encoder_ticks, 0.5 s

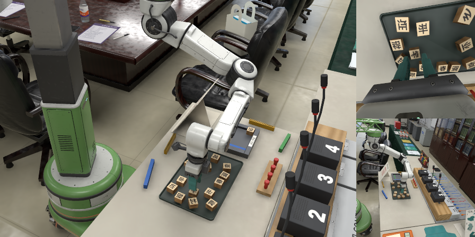R joints 17 68 102 93 -68 -80 -92, 487 -416 68, 0 0 -100, 38 93 0, 33. Torso joints 485. Base. Camera 429 -1313 1042, -1 80 -61, 100 3 3
2242,2826,3207,3105,1278,1135,1001,33,485,0,0,2048

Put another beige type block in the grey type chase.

2240,2823,3209,3104,1281,1138,1001,33,485,0,0,2048
